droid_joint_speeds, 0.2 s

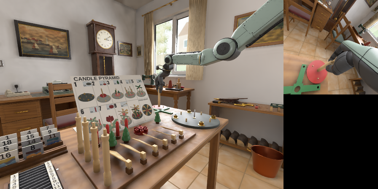R joints -18 43 51 -13 -59 22, 820 225 140, 0 0 -100, 100 0 0, 4, tips 19 40 149, 21 73 150, 8 52 89, -14 48 80. Torso joints 696. Camera -105 724 273, 92 -35 -16, -35 -94 -1

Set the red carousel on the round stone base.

[0.00, 0.00, 0.00, 0.00, 0.00, 0.00, 1.00, 0.003, 0.051, -0.023, 0.007, -0.048, -0.018, 0.000, -0.002, -0.013, 0.000, 0.000, -0.010, 0.000]
